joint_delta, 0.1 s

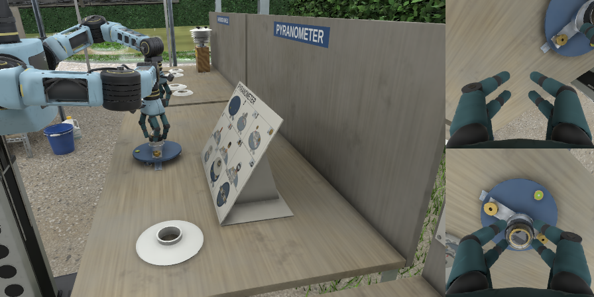R joints 85 15 -91 94 -95 88 141, 425 17 88, -1 0 -100, -47 88 1, 40, tips 19 -27 130, 19 28 131, -19 27 131, -19 -27 131. L joints 117 48 -119 107 -75 77 -86, 463 201 148, 0 0 -100, -76 -65 0, 30, tips 19 24 131, 19 -23 131, -19 -23 131, -19 23 131. Torso joints 723. Base. Camera 369 -1072 498, 25 88 -41, 96 -28 -3

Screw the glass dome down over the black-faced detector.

R507500494498508495105502t500500500i500501500m500502500r500498500 L500499500499500500500501t500499500i500500500m500500500r500500500 B500500500
